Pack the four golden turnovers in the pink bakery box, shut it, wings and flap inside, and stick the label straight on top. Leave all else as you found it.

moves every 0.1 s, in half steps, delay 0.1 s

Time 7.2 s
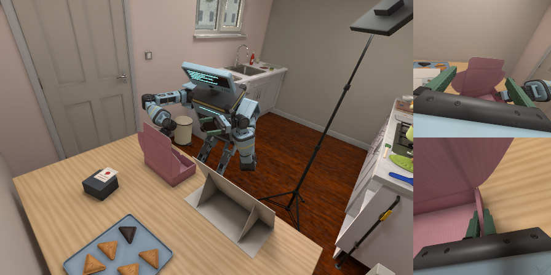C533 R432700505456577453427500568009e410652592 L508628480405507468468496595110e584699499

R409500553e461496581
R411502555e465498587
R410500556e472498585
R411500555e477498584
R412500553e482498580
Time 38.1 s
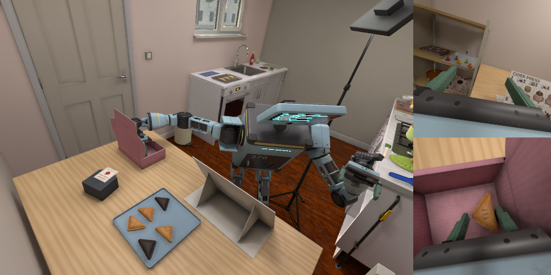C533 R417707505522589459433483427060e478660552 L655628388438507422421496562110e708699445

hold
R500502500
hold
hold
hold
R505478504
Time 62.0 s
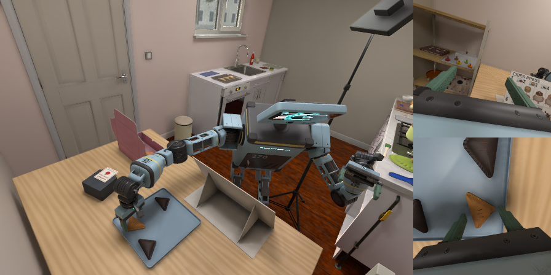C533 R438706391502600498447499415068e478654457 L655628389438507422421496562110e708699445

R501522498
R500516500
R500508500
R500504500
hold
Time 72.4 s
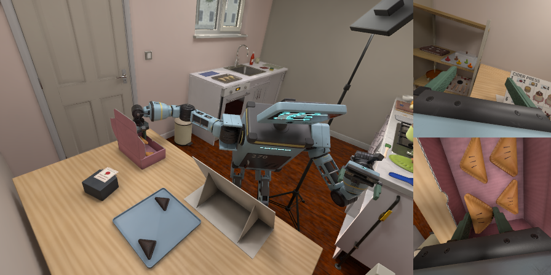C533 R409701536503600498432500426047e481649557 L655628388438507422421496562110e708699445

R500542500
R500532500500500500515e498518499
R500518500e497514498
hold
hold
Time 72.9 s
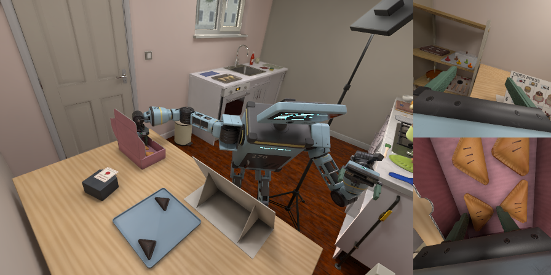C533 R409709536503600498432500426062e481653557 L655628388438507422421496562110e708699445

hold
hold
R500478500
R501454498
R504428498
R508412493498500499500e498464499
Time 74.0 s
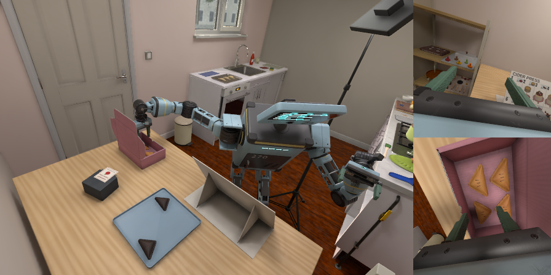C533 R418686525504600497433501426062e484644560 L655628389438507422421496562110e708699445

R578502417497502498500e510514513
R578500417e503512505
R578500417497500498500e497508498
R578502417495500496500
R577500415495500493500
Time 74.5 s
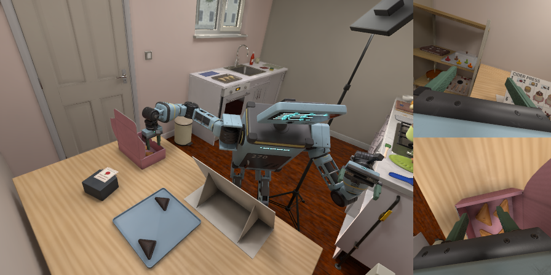C533 R439686503505600496432500426062e486646562 L655628388438507422421496562110e708699445

R577500415495500493500
R577502415493500492463e477512474
R572506412492500491500
R563510407492500491500
R555514401492500491500
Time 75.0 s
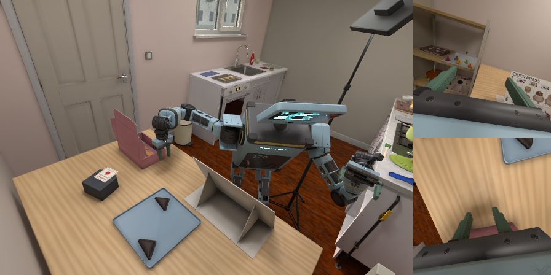C533 R459687480511599490432501427038e481647557 L655628389438507422421496562110e708699445

R549516399491500493500e460506438
R545516398491500493500e459510427
R543518397493500492500e459508422
R542518395493500492500e463504417
R543518397492500494500
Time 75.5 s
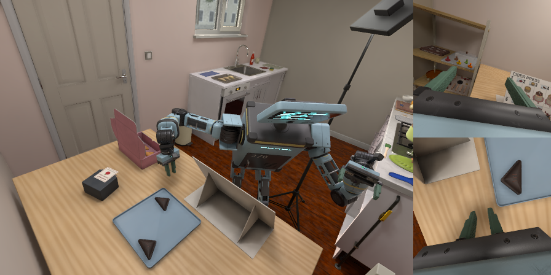C533 R471690455517597485432501427025e470648539 L655628389438507422421496562110e708698446

R542518398491500493500
R539524406492500491500
R526540439492500494500
R511552473494502495500
R502536494
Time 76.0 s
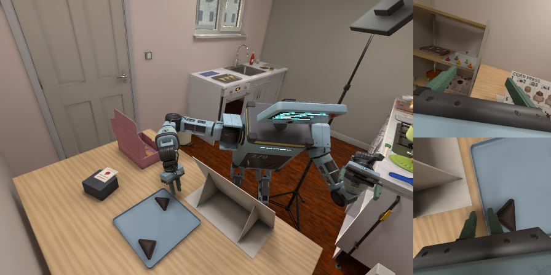C533 R481697430524595479432501426025e464648519 L655628388438507422421496562110e708699446

R500514500
hold
hold
R502516501
R500532503e500508500
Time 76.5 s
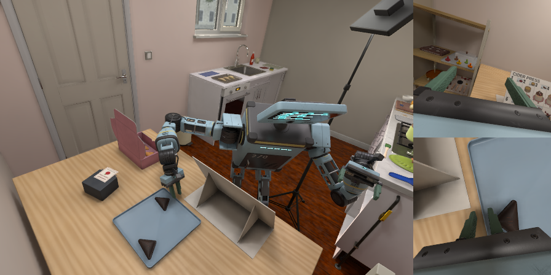C533 R481702429525594477432500427025e464648519 L655628388438507422421496562110e708699446

R500534503500498500500
R500526500
R500516500
hold
R500502500
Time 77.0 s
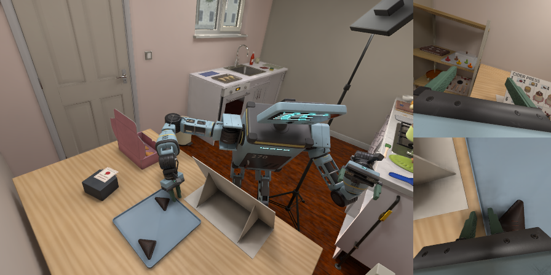C533 R481709430525594477432500426025e464649519 L655628388438507422421496562110e708699445

R500500500500500500474
hold
hold
hold
hold
R498500496
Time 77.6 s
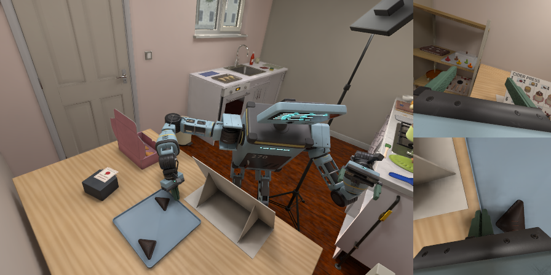C533 R481710430525594477432500426002e464649519 L655628388438507422421496562110e708699445

R495500493
R488500486
R483500476499498502500
R478500467499498502500
R473500461500498500500
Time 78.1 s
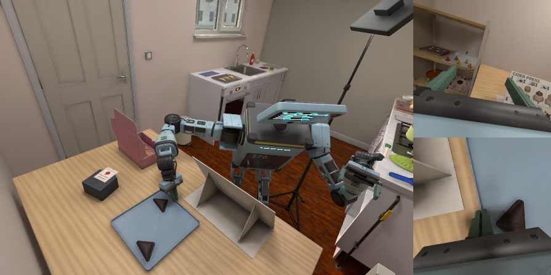C533 R480709428525594477433500426002e463649516 L655628389438507422421496562110e708699445

R466500453500496500500
R461500446
R459500439499496502500
R456502437499496502500
R454502436499496502500
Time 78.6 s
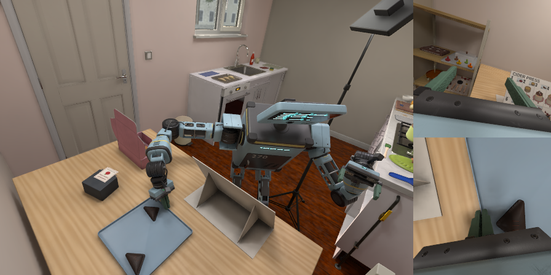C533 R470709414526594478435501424003e463651502 L655628389438507422421496562110e708699445

R456502437499496502500
R457502438
R459502442500498500500
R463502450500496500500
R468502457e520498439
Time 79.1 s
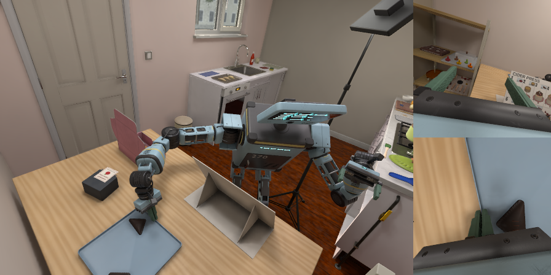C533 R459709397527594479438500421003e466653482 L655628389438507422421496562110e708699445

R476502466499498502500
R480502474
R486502482
R490502490499500502523
R497500495
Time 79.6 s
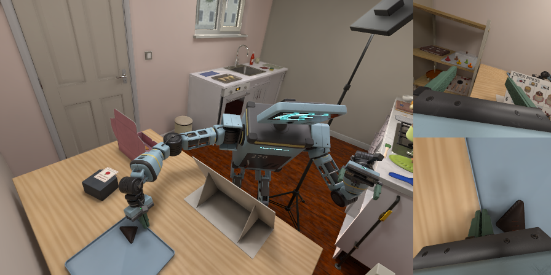C533 R453709389528594479440500420002e470653470 L655628388438507422421496562110e708699445

R498500499
hold
R499498502
R500492500
R500482500
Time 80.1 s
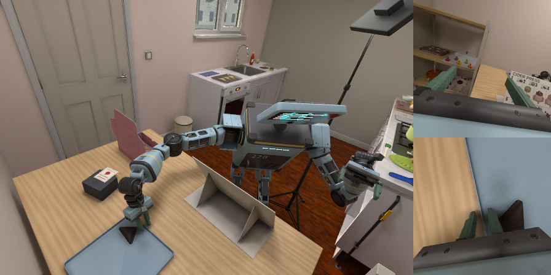C533 R452709388527594479440499420026e471653469 L655628388438507422421496562110e708699445

R500466500
R500456500
R500468500
hold
hold
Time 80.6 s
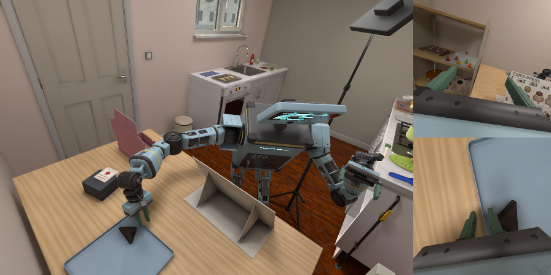C533 R452701389527594479440499420026e471651469 L655628389438507422421496562110e708699445

hold
R514488521
R525474545500500497500
R530466572
R533468587498500496500
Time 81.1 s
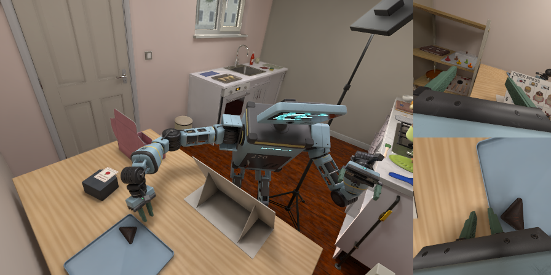C533 R455698395528594479440500420026e468650476 L655628388438507422421496562110e708699445

R532472599498500496500
R529476602498500496500
R528478604498500496500
R529476602499500494500
R533476600499500494500e508510600
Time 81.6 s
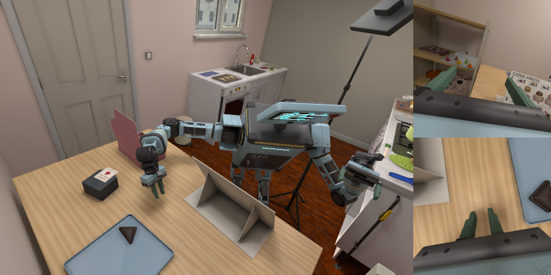C533 R463691419529593477440499420026e463650506 L655628388438507422421496562110e708699445

R538476597498500496481e516514596
R545474594498500496500e521514593
R549472592499500494500e526512589
R553470591499500494500e530512582
R556472587499500494500e535512581
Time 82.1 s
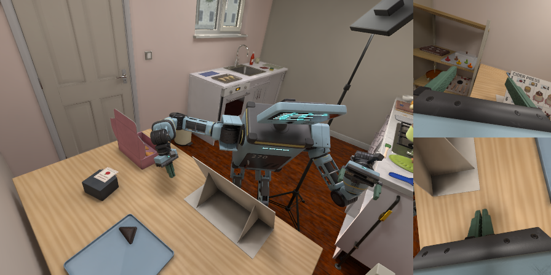C533 R474685445532591475439500421003e467653532 L655628389438507422421496562110e708699445

R549476574498500496500e534512567
R537482557e527514549
R519488530
R507496508
hold
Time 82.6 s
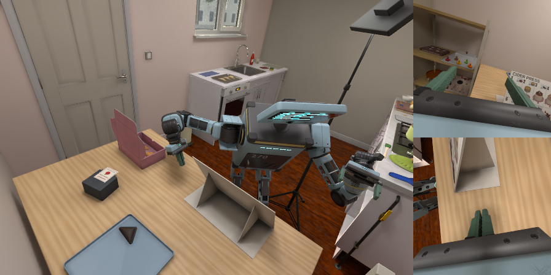C533 R485679462534590473439500421003e475656548 L655628389438507422421496562110e708699445

R500500500
hold
Le533488510
Le567472522
Le579462529
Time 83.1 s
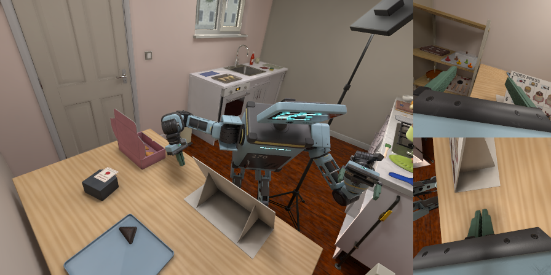C533 R485679462535590474439500421003e475656548 L654628388438507422421496561110e711698446

Le575458531
L499502502e571454533
Le565450534
L499500502500502500500e560446534
Le554444532
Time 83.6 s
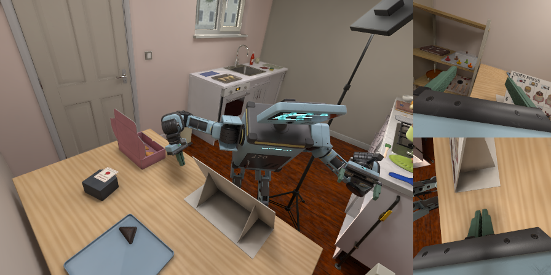C533 R485679462535590474439500421003e475656548 L654628389439507421421496561110e730686455

Le548442530
Le542444531
L500500500e536444528
L500502500e530446526
Le525450523
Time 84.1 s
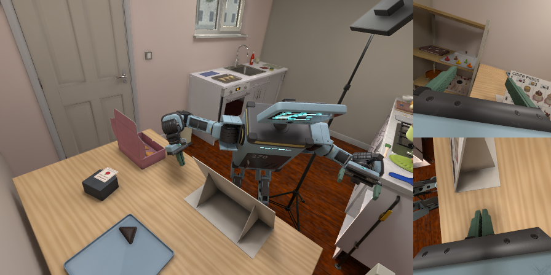C533 R485679462535590474439500421003e475656548 L654628388438507422421495561110e742670463

Le521452522
Le518458519
Le514456518
L500502500e512462517
Le510464516
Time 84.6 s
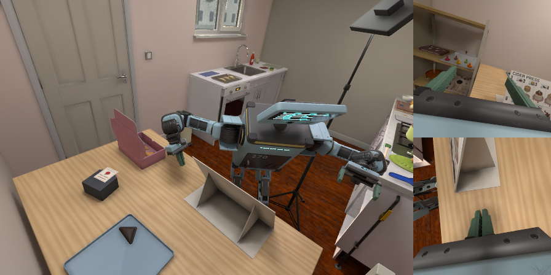C533 R485679462535590474439500421003e475656548 L655628388439506421421495561110e748658468

hold
hold
hold
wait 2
B499498498
B497495496
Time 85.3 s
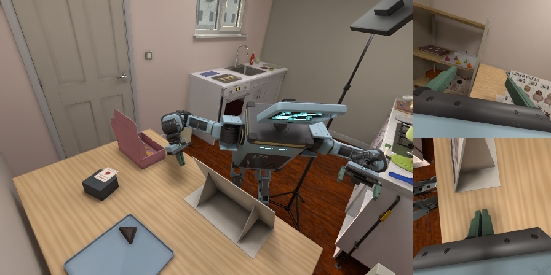C533 R485679462535590474439500421003e475656548 L655628388439506421421495561110e749653470

B496492494
B495489492
B493487490
B492485488
B491482486
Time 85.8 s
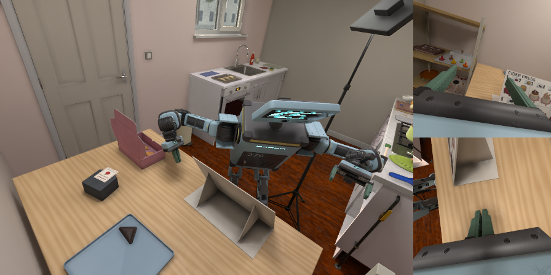C533 R478679468534590473437500422003e471656554 L645628390436506423423495564110e743653469

B490480484
B488478483
B487475481
B486473479
B485472478
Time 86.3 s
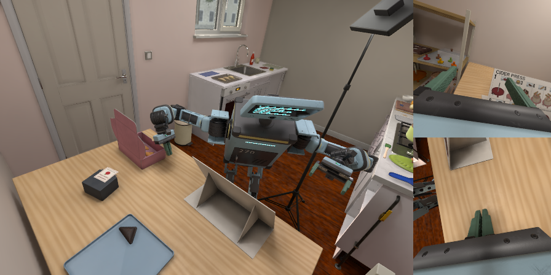C533 R465679481532590471433500426003e462656568 L628628394432506427427495568110e728653467

B484470477
B483468475
B482467474
B482466473
B481464472
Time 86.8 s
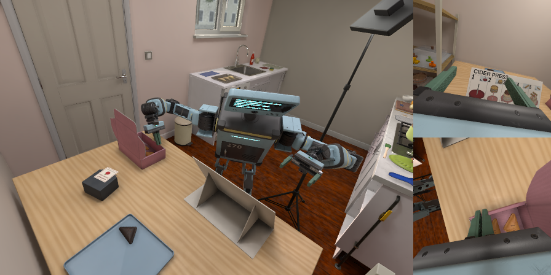C533 R443679507529590468425500433003e451656591 L596628403425506434434495575110e707653466

B480463471
B480462470
B479461470
B479461470
B479461469
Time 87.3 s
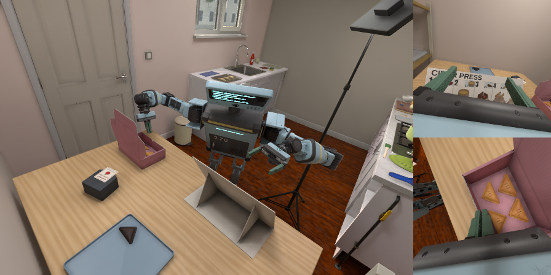C533 R422679537525590465418500442003e439656620 L563628417418506443443495582110e680653467

L502500501 B479461469
B479461469
B479461469
B479461469
B479461470
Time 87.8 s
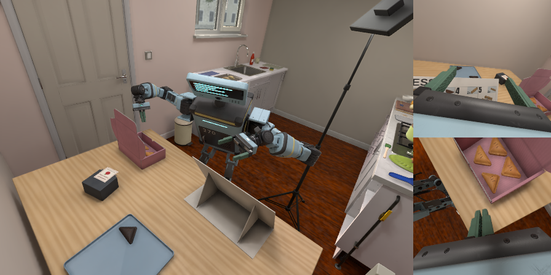C533 R406679568522590462413500451003e431656651 L534628434413506452452495587110e652653472

B479462471
B480463471
B481464471
B481465472
B482466474
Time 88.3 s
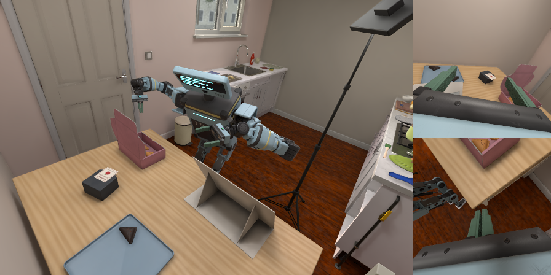C533 R392679606517590460407500462003e427656682 L502628457407506463463495593110e626653479

B483468475
B484470476
B485471477
B486473479
B487475481
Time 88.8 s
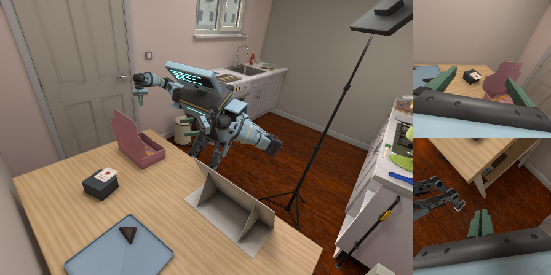C533 R384679635513590459404500471003e426656708 L480628476404506472471495596110e605653487

B488477482
B489479484
B490482486
B492484488
B493486489
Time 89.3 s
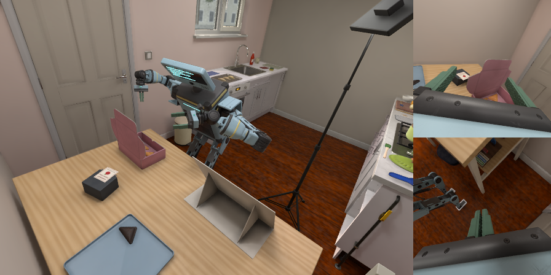C533 R380679653511590458403500476003e426656727 L467628490403506477477495597110e591653495

B494489491
B496492493
B497494496
B498497498
hold
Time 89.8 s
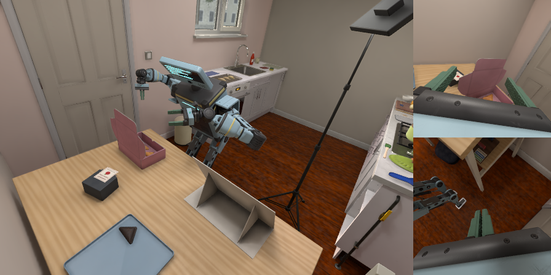C533 R379679664509590458402500479003e427656735 L460628497402506480480495598110e585653498

hold
hold
hold
hold
hold
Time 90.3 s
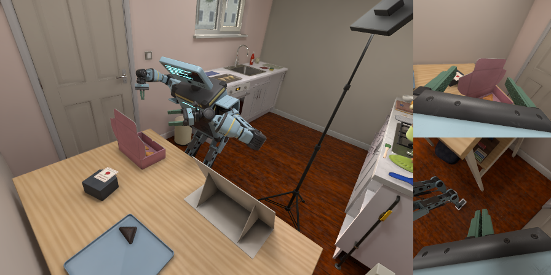C533 R379679663509590458402500479003e427656735 L460628497402506480480495598110e585653498

hold
R509500469498500499500 L471502505488506486460
R516500434496500499500 L440504511477512471460
R522502405494498498500 L414506516465518460460
R525504390493498499500e437494470 L401508519459520452460
R529502385493498499500 L397508521454522448470
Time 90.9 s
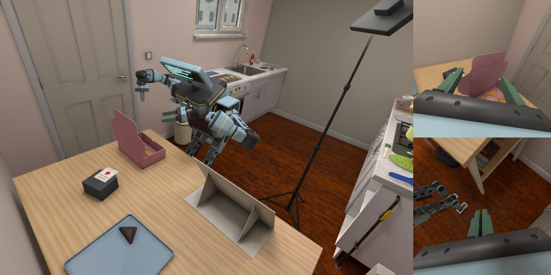C533 R382679651510589456402501479003e421654733 L449629499403522486489513598076e570650493

R530500384491498498500 L397508521454522448500
R530502384491500498500 L398506519454522448500e355422516
R532502382491500498500 L402506514454522448500
R530502384491498498500 L408506497454522448500
R530502384491498498500 L416510477456520450500
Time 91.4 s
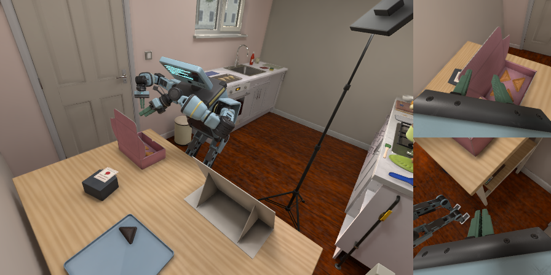C533 R390680620512586450403500477003e400650720 L421631505421560488525550583046e532632494

R530500381491498498500 L434510461462518457500
R530500381491498498500 L456510453470514466500
R530500381491500498500e433490391 L477506464482506481500
R530500381491500498500e445488385
R529500383493498499500e454490384
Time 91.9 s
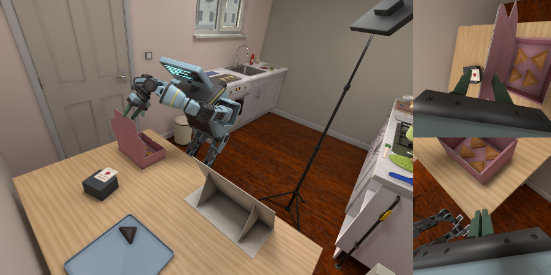C533 R398680588515582445403501475003e379648694 L406633497444579477555557561046e507621507

R529502383493498499500 L502500497
R527500381491500498500
R527500381491500498500
R527500381490500500500e494498385
R528504387490500500500e502498394
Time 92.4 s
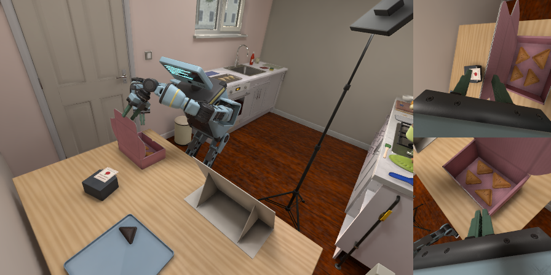C533 R406680560517579440403501474003e370647661 L406633497444579476555557561046e507621507

R520524416493500499500
R510542452494500501500
R500534480
R498510493497500500500
R498500499
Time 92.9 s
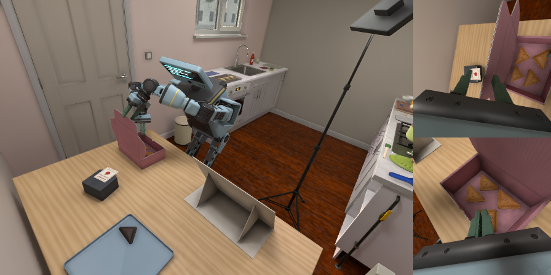C533 R411687538518575436404500473003e371649644 L406633497443579476555558561046e507621506

hold
R499502502 L500504500500500500483
R499512502 L495516503500502500500
R502526501 L492528507501502498482
R502538501 L493530505
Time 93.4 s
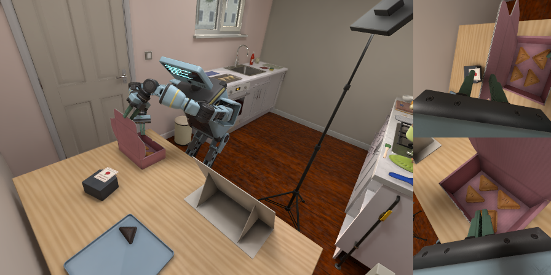C533 R411687538518574435404500473003e371650644 L406634497443579476555558561033e507622506

R503544502500502500500 L497524500499500502500
R503542502 L498518499495500503500
R503532502 L500514500491502508500
R502518501 L500510500487502513500
L498510499482500516500
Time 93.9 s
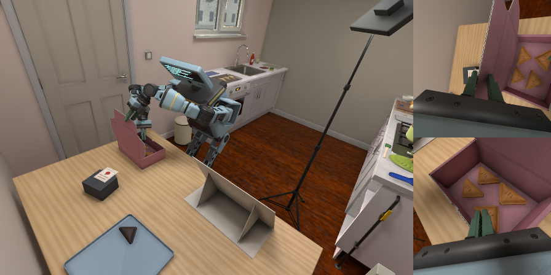C533 R412697539517574435403500474003e371656644 L405639497442577475554560559022e509625504

L495512496477500520500
L495514496474502523500
L497518498474502523500
L496524499477502520500
L497532500481502518500
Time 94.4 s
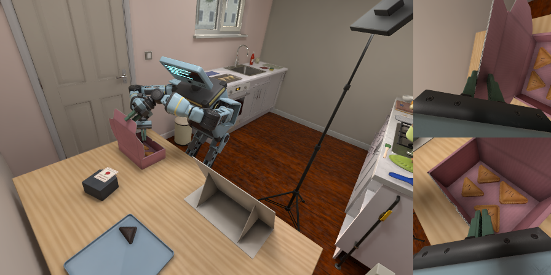C533 R412698539517574435403500474003e371656644 L405640497428556460539582543023e516628499

L500542503483502515504
L501554506486500512500e511530489
L501554506490500510500
L502552507492502507500
L502548507495502503505
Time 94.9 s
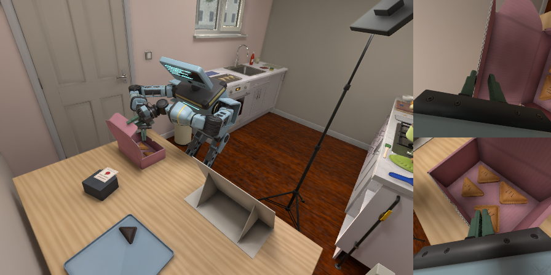C533 R412698539517574435403500474003e371656644 L406647498421537452526592528028e520635496

L500544503498500503500
L499542502499500502503
L499540502
L499536502
L499524502
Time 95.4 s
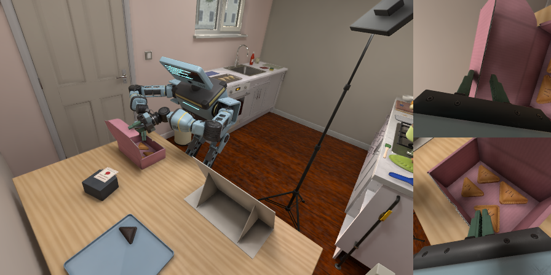C533 R412698539517574435403500474003e371656644 L406657499419532451522594524037e521643495

L500512503
L505498509
R498496499 L510486516502500497504
R498474499e500480497 L518468522
R494448498 L523456526e510466500
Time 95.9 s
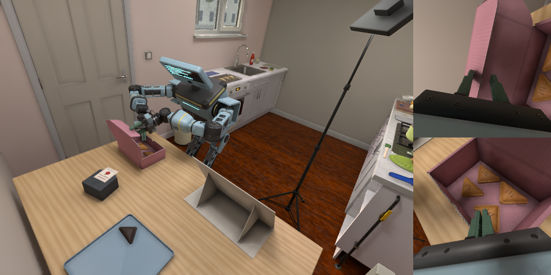C533 R412698539517574435403500474003e371656644 L408657501419533451523594525041e521643495

R482428501 L530456526e514464498
R465420506503498500540 L536464526
R440420511506494502540 L548468517508498496500
R420426518508492503540 L556476503519498492507
R410428521508490503527 L559486470536494487500
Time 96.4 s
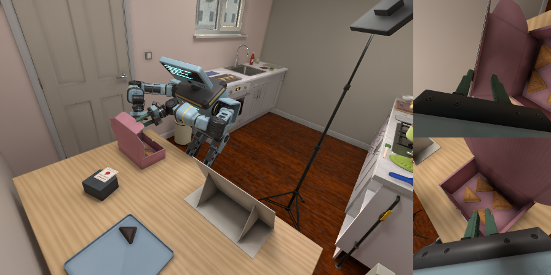C533 R404680540518576437404500472020e371647647 L417647507420535451524593528041e526635494

R407430521509490502500 L560500440552492482500
R405430520509490502500 L559506425561492477500
R407432518508492503500 L559508422564492477500
R409438509509492505500 L558508423564490477500
R415448494509492505500 L554510428564490477500
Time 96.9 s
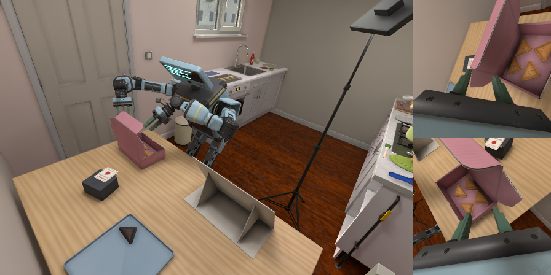C533 R379660546522580445407500464047e371640649 L433646493431566471534566567048e542634491

R434470471508492503500 L528518435563492478500
R453492453505494504500 L501526444559492477500
R471502462 L476532456550494481500
R488504486502500501500 L465530467542494485500
R498502499 L475520483526494490500
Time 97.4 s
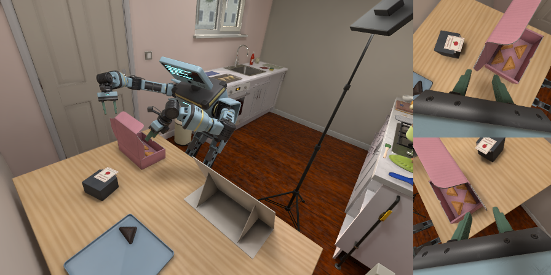C533 R364653539523584451409500458047e374635634 L438651477446584511537512592048e535637492

L491506495
hold
L502500497500500500500
L500500497
hold
